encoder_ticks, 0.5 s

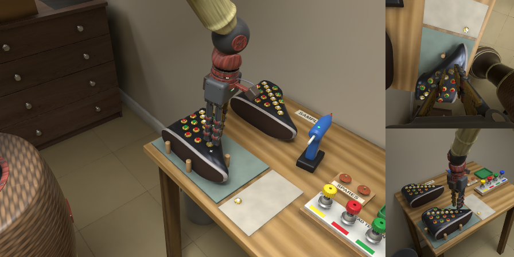R joints 2 34 13 98 4 38 -122, 607 -13 131, -6 4 -100, -89 -45 3, 24. Torso joints 265. Camera 226 -577 694, 38 68 -63, 88 -48 0
2076,2435,2191,3166,2091,2484,661,24,265

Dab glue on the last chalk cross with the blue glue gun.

1975,2500,2196,3048,1622,2496,1149,72,265
